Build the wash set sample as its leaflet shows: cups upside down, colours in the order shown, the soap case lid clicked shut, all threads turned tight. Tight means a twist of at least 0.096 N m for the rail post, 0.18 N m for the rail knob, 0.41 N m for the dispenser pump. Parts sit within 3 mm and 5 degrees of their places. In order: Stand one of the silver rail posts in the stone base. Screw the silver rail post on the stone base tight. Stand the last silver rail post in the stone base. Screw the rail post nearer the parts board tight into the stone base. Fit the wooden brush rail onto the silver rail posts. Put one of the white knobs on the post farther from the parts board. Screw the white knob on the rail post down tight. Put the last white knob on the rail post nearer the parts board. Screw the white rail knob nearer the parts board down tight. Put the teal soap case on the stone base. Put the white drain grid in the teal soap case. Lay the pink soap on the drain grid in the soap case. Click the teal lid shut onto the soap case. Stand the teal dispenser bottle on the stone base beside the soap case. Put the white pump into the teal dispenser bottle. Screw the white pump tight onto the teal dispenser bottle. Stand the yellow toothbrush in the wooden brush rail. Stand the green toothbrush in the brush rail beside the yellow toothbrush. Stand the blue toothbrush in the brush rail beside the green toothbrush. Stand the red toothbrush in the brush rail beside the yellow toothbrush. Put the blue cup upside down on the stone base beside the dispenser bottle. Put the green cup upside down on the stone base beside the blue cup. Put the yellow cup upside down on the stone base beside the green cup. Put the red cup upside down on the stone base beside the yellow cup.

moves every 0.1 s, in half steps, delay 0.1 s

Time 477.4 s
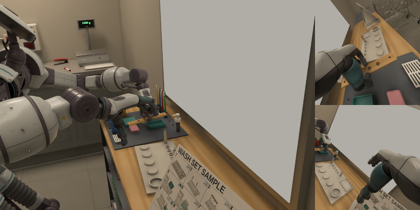C521 R476606473534588532564453560119t521486652i530630654m506630655e353581369 L472666618499600500448500585015t525467634i527419635m509444579e365633694

L529478448500464500500e531502485
L532490447498462499500
L532498447499462497500
L530500446501462498500
L529500443501462498500
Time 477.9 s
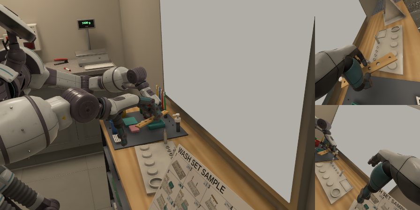C521 R476606473534588532564453560119t521486652i530630654m506630655e353581369 L481662604499600499421500562015t525467634i527419635m509444579e374635689

L529500443501464498500
L530500446501464498500
L530500446500462500500
L530502446500462500500
L531502444503462499500
